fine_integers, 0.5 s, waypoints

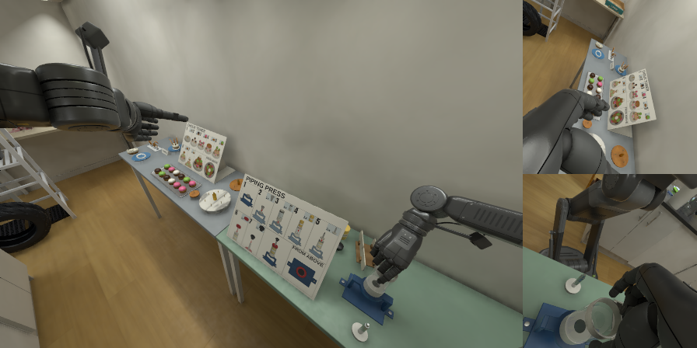R 354 -315 187, 0 1 -100, -70 71 0, 41, tips 15 9 124, 15 86 126, 6 43 74, -10 40 66, -21 39 59. L 495 301 543, 83 -37 -43, -29 -93 23, 96, tips 15 12 123, 21 -106 124, 4 -106 125, -13 -107 122, -28 -104 102. Base. Head 6 36. Camera 79 9 695, 81 9 -59, 11 -99 0
35402,-31504,18733,-11878,29014,114,4103,1465,855,12423,1470,8573,12553,633,4343,7380,-968,4004,6616,-2094,3940,5916,49458,30066,54256,23850,-1889,14283,9600,1504,1196,12310,2112,-10565,12424,394,-10618,12530,-1256,-10691,12154,-2813,-10439,10221,0,0,0,1120,6238

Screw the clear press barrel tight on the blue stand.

35328,-31494,18742,-24641,19501,-8,3317,1465,1355,12423,1470,7814,12553,634,4345,7390,-971,4005,6628,-2072,3941,5920,49460,30106,54269,23842,-1895,14290,9600,1502,1195,12310,2112,-10562,12425,394,-10616,12531,-1257,-10692,12153,-2813,-10438,10222,-6,-10,2,1120,6238
